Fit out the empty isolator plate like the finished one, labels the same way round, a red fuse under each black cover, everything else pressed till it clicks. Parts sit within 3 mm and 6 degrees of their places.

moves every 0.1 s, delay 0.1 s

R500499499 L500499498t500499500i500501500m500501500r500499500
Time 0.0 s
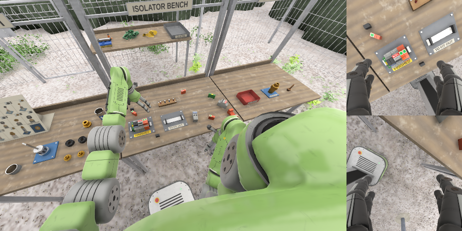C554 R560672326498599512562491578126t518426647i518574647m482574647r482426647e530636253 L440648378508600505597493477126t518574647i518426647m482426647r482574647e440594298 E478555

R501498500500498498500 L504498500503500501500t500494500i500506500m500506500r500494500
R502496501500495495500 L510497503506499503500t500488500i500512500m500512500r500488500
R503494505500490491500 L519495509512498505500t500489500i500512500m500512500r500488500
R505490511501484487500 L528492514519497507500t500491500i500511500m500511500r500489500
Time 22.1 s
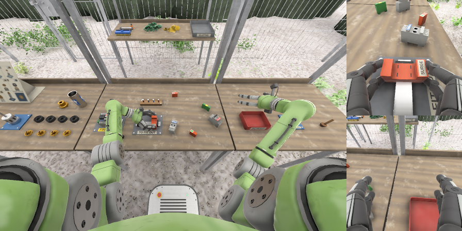C554 R613624376493558582600500508126t518426647i518574647m482574647r482426647e569623275 L462669365579561500499500400076t518546646i518454646m482454646r482546646e433615292 E500554

Lt500464492i500552484m500552484r500449484
Lt500489499i500517499m500517499r500484499
Lt500501500i500500501m500500501r500500501
Lt500501500i500499500m500499500r500501500
Lt500501500i500498500m500498500r500501500
Lt500501500i500498500m500498500r500501500
Lt500505500i500494500m500494500r500504500
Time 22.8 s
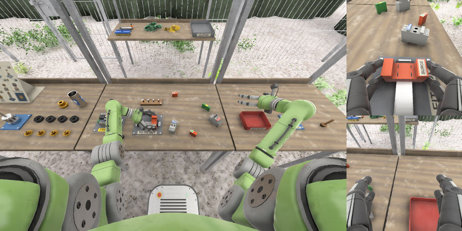C554 R613624376494558582600500508126t518426647i518574647m482574647r482426647e569623275 L462669365579561500499501400082t518549646i518451647m482451647r482550646e433615292 E500554

Lt500507501i500493500m500493500r500507500
Lt500505501i500496500m500495500r500505500
Lt500501501m500498500r500502500
hold
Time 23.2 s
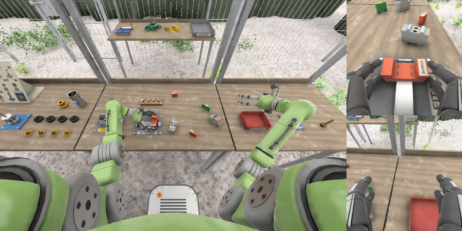C554 R613624376494558582600500508126t518426647i518574647m482574647r482426647e569623275 L462669365579561500499501400093t518555647i518445647m482445647r482555646e433615292 E500554

Lr500499500
hold
L500500498
L500499498
L500492498501500501500
L500482498
L500472498
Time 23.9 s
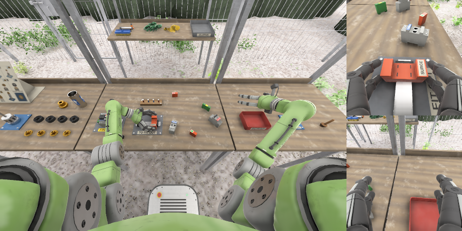C554 R613624376494558582600500508126t518426647i518574647m482574647r482426647e569623275 L462667364579562501499502400093t518555647i518445647m482445647r482555646e434614290 E500554

L500465499
L500462499
L500463499
L500469499
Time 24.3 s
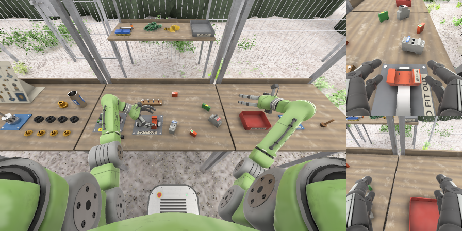C554 R613624376494558582600500508126t518426647i518574647m482574647r482426647e569623275 L462653364578562501500502400093t518555647i518445647m482445647r482555646e434608289 E500554

L500478499
L500488499
hold
hold
